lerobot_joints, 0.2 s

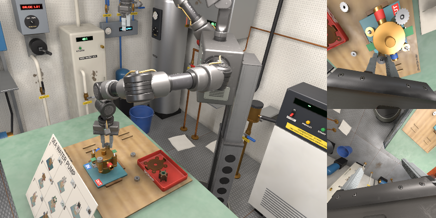R joints 142 7 -142 64 -84 63 125, 572 -241 543, 0 0 -100, 0 100 0, 110. L joints 98 42 -120 94 -65 4 57, 535 360 132, 0 0 -100, 99 11 0, 25. Torso joints 884. Base. Camera 236 1295 909, 4 -86 -51, -99 -9 7
{"right_j1.pos": 141.7, "right_j2.pos": 7.1, "right_j3.pos": -142.2, "right_j4.pos": 64.2, "right_j5.pos": -84.0, "right_j6.pos": 62.7, "right_j7.pos": 125.0, "right_grip.pos": 100, "left_j1.pos": 97.7, "left_j2.pos": 42.3, "left_j3.pos": -120.0, "left_j4.pos": 93.6, "left_j5.pos": -64.8, "left_j6.pos": 4.0, "left_j7.pos": 57.3, "left_grip.pos": 22, "t1.pos": 883.9, "forward.pos": 0.0, "left.pos": 0.0, "turn_left.pos": 0.0}

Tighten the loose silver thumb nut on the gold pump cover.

{"right_j1.pos": 141.7, "right_j2.pos": 7.0, "right_j3.pos": -142.4, "right_j4.pos": 64.1, "right_j5.pos": -84.0, "right_j6.pos": 62.9, "right_j7.pos": 124.9, "right_grip.pos": 100, "left_j1.pos": 100.4, "left_j2.pos": 41.1, "left_j3.pos": -125.2, "left_j4.pos": 94.3, "left_j5.pos": -61.1, "left_j6.pos": 5.6, "left_j7.pos": 26.0, "left_grip.pos": 0, "t1.pos": 883.7, "forward.pos": -0.1, "left.pos": 0.0, "turn_left.pos": 0.0}
